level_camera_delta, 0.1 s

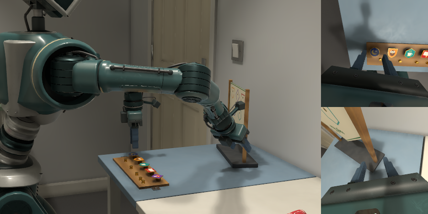R 273 443 1532, 48 67 56, 76 -1 -65, 50. L -87 456 1611, 2 100 2, 17 1 -99, 47. Base. Camera 522, 0 20 98, 100 -1 0

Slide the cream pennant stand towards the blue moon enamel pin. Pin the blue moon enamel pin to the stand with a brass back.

L500501499497495501500 B500500500
